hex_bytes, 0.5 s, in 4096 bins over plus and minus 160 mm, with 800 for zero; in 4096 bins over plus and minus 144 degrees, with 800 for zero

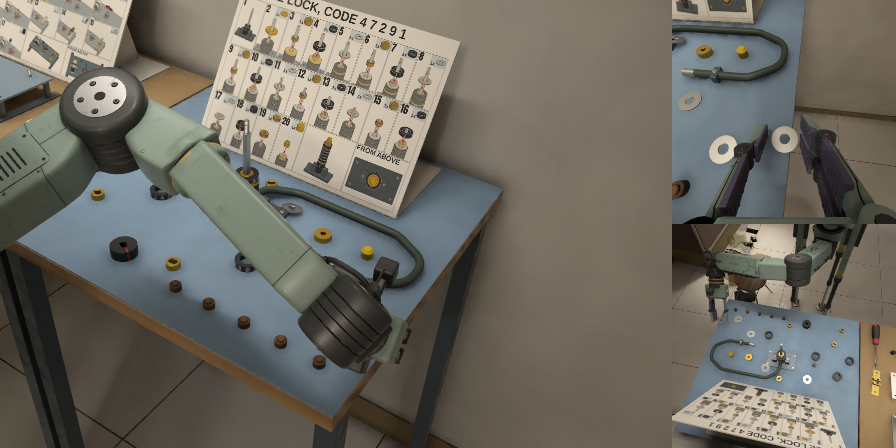R 110 656 614, 25 74 62, 91 2 -40, 41. Base. Camera 679, 5 61 79, 100 -8 0

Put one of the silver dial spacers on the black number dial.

7E27FB8238068017FABBC800800800
